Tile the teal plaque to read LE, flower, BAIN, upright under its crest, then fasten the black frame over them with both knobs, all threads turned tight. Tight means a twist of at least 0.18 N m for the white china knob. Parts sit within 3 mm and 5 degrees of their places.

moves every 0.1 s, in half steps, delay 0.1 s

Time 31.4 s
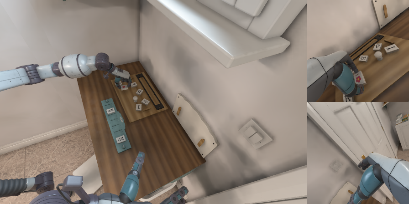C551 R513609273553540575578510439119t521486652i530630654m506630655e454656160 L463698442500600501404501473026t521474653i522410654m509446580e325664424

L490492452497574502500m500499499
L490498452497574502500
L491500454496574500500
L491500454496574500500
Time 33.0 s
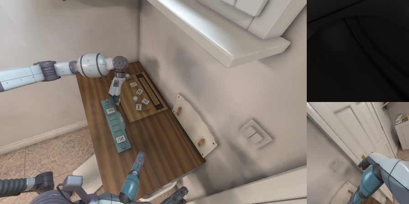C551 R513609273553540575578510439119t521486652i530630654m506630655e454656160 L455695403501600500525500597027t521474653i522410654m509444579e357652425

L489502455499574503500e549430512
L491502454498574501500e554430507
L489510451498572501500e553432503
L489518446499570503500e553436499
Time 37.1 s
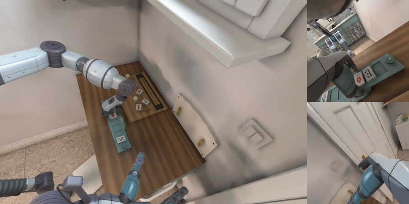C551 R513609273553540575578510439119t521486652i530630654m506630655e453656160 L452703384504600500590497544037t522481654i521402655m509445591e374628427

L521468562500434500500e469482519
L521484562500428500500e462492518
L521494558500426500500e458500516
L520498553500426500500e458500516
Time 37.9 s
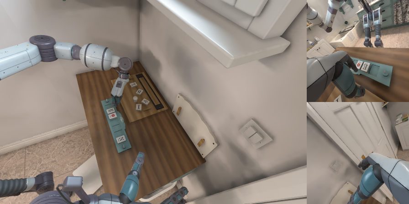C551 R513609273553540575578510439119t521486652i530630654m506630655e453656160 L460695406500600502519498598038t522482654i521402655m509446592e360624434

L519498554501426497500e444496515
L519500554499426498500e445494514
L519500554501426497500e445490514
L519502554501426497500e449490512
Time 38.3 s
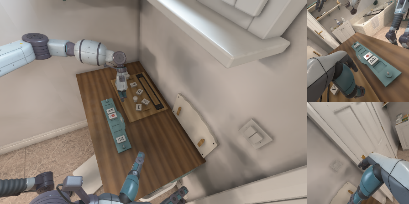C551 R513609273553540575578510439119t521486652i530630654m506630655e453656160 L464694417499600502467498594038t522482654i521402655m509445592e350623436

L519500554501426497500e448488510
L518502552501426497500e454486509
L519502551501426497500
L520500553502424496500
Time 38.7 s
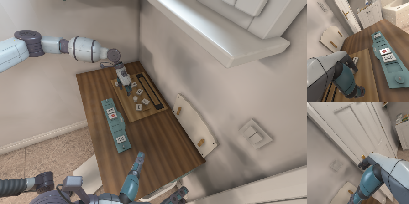C551 R513609273553540575578510439119t521486652i530630654m506630655e453656160 L467694428498600501425498566038t522482654i521402655m509445592e341621438

L519500551502426496500
L519500554502426496500
L520500553503426498500e490480503
L520502553502426499500e501482502
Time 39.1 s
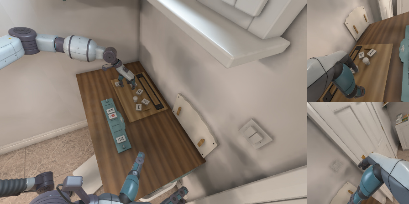C551 R513609273553540575578510439119t521486652i530630654m506630655e453656160 L471694439499600500402499520038t522482654i521402655m509445592e336618439

L521504555503426498500e512490500
L521510558503426498500e520502498
L522522557503438498500e527510495
L521532550503458498500
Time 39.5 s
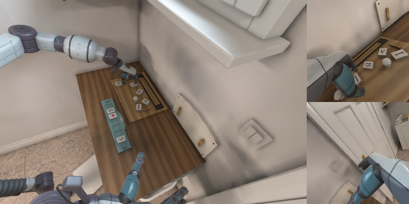C551 R513610273553540575578510439119t521486652i530630654m506630655e453656160 L476695452499600498407499463038t522482654i521402655m509445592e339617439

L516534537504478500500
L506520517
L500506504503498501500
hold
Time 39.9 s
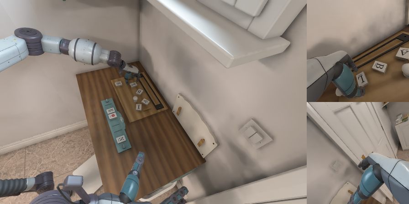C551 R513610273553540575578510439119t521486652i530630654m506630655e453656160 L479700458500600499413500450038t522482654i521402655m509445592e343619438

L499500498
hold
hold
hold
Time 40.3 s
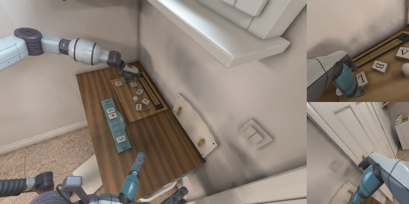C551 R513609273553540575578510439119t521486652i530630654m506630655e453656160 L478700458500600500413500450038t522482654i521402655m509445592e343619438

hold
L507510500500502500500
L513522502500504500500t500498500i500502500
L512530500t499495500i500505500
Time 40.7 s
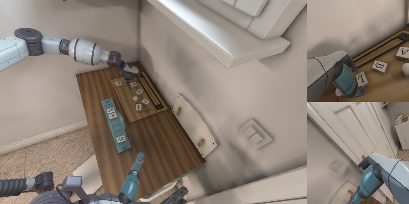C551 R513609273553540575578510439119t521486652i530630654m506630655e453656160 L479701458500600500413500451038t522482654i521402655m509445592e343619438

L506526499t500491500i501508500
L502516496t500489499i501510500
Lt500498500i500502500
Lt501495499i501505499m500500498
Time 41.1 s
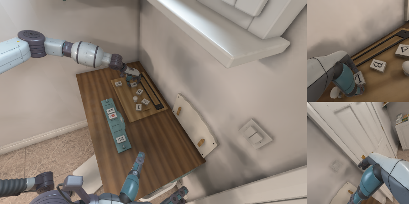C551 R513609273553540575578510439119t521486652i530630654m506630655e453656160 L480706458500600500412500452028t521475654i522409655m509445592e345622438

Lt501490498i501511498m500501496
Lt501488498i502513498
Lt501486498i502515498m500500496
Lm500500496
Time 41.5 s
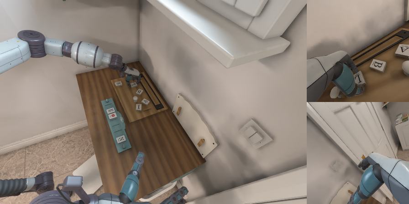C551 R513609273553540575578510439119t521486652i530630654m506630655e453656160 L480706458500600500412500452026t521475653i522410654m509446589e345622438

Lm500500496
Lt501486497m500500496
L494486494500504500500
L487462482500510500500m500500496
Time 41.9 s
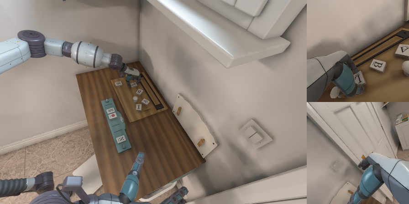C551 R513610273553540575578510439119t521486652i530630654m506630655e453656160 L480705457500600500412500452026t522474653i522410655m509446583e345621438

L479444468500526500500
L471448457500550500500e457470510
L468464454498566501500m500499498e460476508
L470482458497572499500e473490505
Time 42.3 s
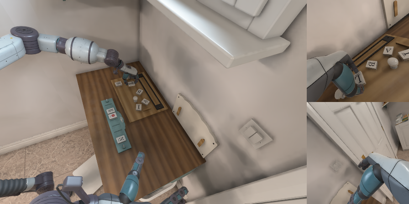C551 R513609273553540575578510439119t521486652i530630654m506630655e453656160 L475696451500600501403500474026t522475653i522410655m509446580e339618439

L472494461496572500500
L474498464496572500500
L474498464496572500500
L475500462498572501500
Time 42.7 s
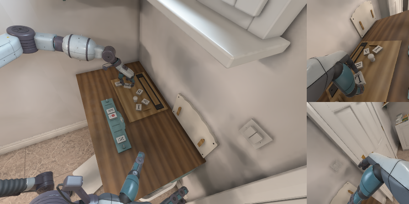C551 R513609273553540575578510439119t521486652i530630654m506630655e453656160 L470695443500600501403500523027t522475653i522410655m509445579e334617440

L475500462498574501500e523514495
L473500460497576502500e532512495
L472500461497576502500e538516493
L473500460497574502500e540514492
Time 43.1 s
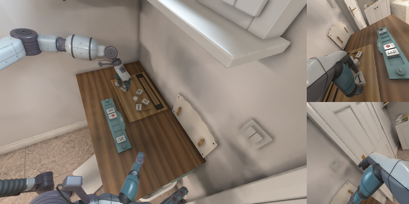C551 R513609273553540575578510439119t521486652i530630654m506630655e453656160 L464695436501600501426500568027t522475653i522410655m509445579e337620439

L475500462498574501500e544508492
L475500462499576503500
L473500463499576503500
L473500460498574504500
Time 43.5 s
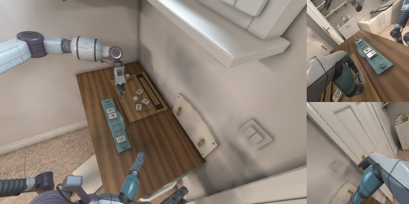C551 R513609273553540575578510439119t521486652i530630654m506630655e454656160 L459695428501600501469500595027t522475653i522410655m509445579e345622438

L472500461498574504500e549502489
L473500460499576503500e549498489
L475500462499576503500e547496488
L473500460499574503500e542500489
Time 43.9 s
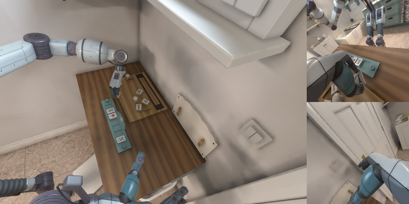C551 R513609273553540575578510439119t521486652i530630654m506630655e454656160 L452695419501600500527500596027t522475653i522410655m509445579e355623435

L473500460499574503500e538498489
L471504459501574502500e532500490
L471508459501574502500e530500491
L469516456499574503500e525504492
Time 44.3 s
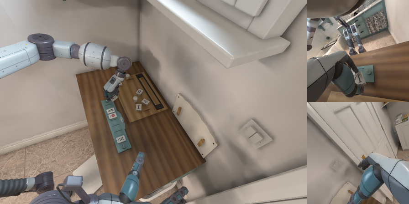C551 R513609273553540575578510439119t521486652i530630654m506630655e453656160 L447696411501600500570499571027t522475653i522410655m509445579e360623434

L469528456499564503500e519508493
L473540460501544502500
L480542470501522502500
L488526484501508502500
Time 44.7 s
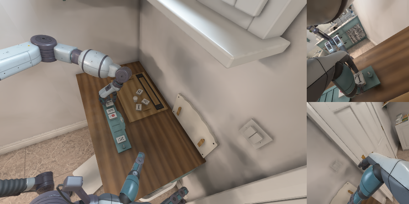C551 R513610273553540575578510439119t521486652i530630654m506630655e454656160 L442702404501600500589499545027t521475653i522410655m509445579e362624433

hold
hold
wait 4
L500502500
L501504502
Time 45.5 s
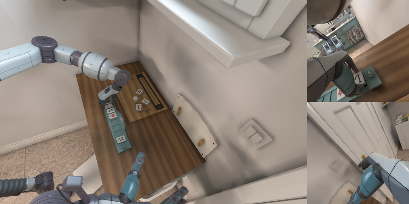C551 R513609273553540575578510439119t521486652i530630654m506630655e454656160 L441704403500600500590500544027t522475653i522410655m509445579e362626433

L504502502501502497500
L504500502501504495500
L504502502
L501506502
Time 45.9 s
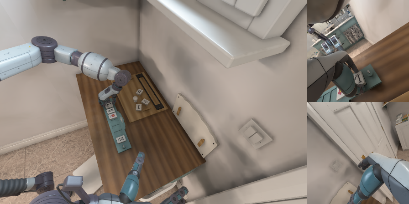C551 R513609273553540575578510439119t521486652i530630654m506630655e454656160 L441704403502600501591498542027t521475653i522410655m509445579e362626433

L500508500
L500506500
L500504500
hold
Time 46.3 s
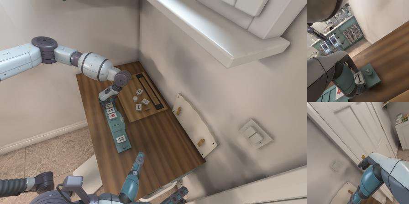C551 R513609273553540575578510439119t521486652i530630654m506630655e454656160 L442706403502600501591498542027t522474653i522410655m509445579e362626433

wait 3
L500498500
L500496500
L499496498500502500500
hold
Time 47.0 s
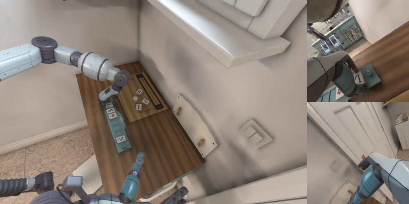C551 R513610273553540575578510439119t521486652i530630654m506630655e454656160 L442705403502600501591498542027t522474653i522410655m509445579e362626433

L499502498
L499504498
L500506500
L500504500
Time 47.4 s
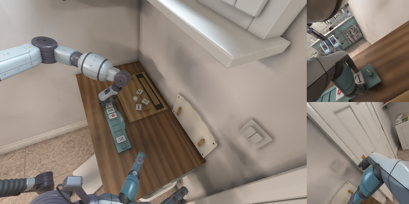C551 R513609273553540575578510439119t521486652i530630654m506630655e454656160 L441706403502600501591498542027t522474653i522410655m509445579e362627433

hold
hold
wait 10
Lt502486498i502514497m500499500
hold
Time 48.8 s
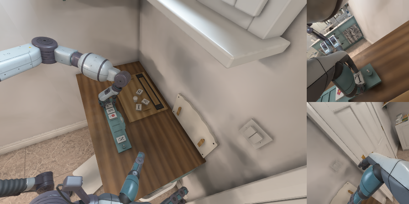C551 R513609273553540575578510439119t521486652i530630654m506630655e454656160 L441706403502600501591498542027t522475653i522410655m509445579e362627432

hold
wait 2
Lt501490498i501510498
Lt500497500i500503500
Lt500501500i500499500
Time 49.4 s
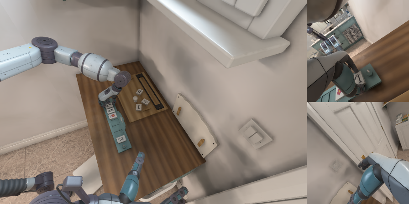C551 R513609273553540575578510439119t521486652i530630654m506630655e454656160 L441706403502600501591498542028t522476653i522410654m509444579e362627432

hold
Li500499500
Lt500501500i500499500
Lt500503500i500496500
Lt500505500i500493500m500501505
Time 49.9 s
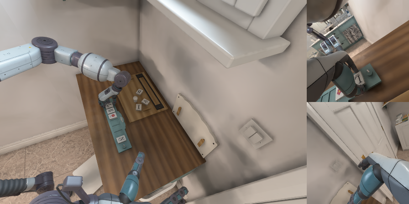C551 R513609273553540575578510439119t521486652i530630654m506630655e454656160 L441706403502600501591498542031t522478653i522409654m509444579e362627432

Lt500503500i499493500m500502509
Li499495500m500502509
L501494502i500499500m500500507
L507474500i500501500m500499505
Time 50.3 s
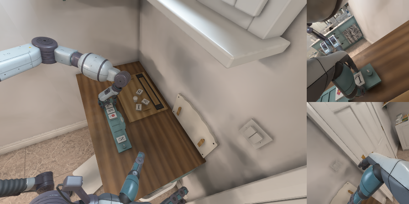C551 R513609273553540575578510439119t521486652i530630654m506630655e454656160 L441706403502600501591498542037t522481653i521402654m509446587e362627432

L519450500499498498500t499501500i500501500e510476501
L538430501500488500500m500500502e522466498
L555428502500474500500t500501500e539452495
L573448501499454503500e547464488
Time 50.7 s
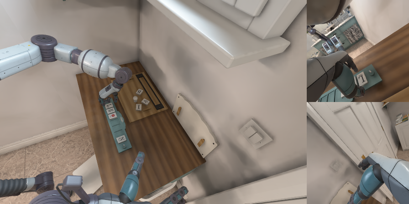C551 R513609273553540575578510439119t521486652i530630654m506630655e453656160 L445697403503600501590497544038t521482653i521402654m509445592e364623433

L584472503498442501500e548486483
L588492503498436501500e541506480
L586500504500434500500e540508481
L584502503500432500500
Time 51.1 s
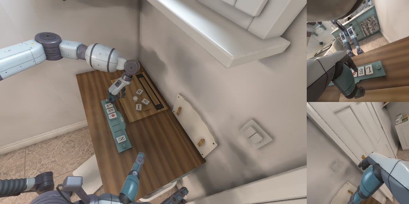C551 R513609273553540575578510439119t521486652i530630654m506630655e454656160 L461690404501600501568499573038t521482653i521402654m509446592e373619429

L584502503500434500500
L585506502501434497500
L585514502501436497500
L576528503501446497500
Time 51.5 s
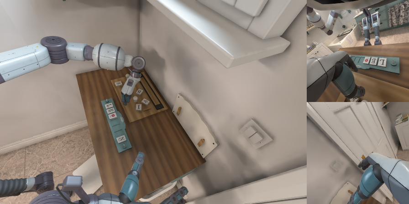C551 R513609273553540575578510439119t521486652i530630654m506630655e454656160 L478690404499600501528500596038t521482653i521402654m509446592e381621425

L565540503499462498500
L545550501501478497500
L531548500501490497500
L514530501
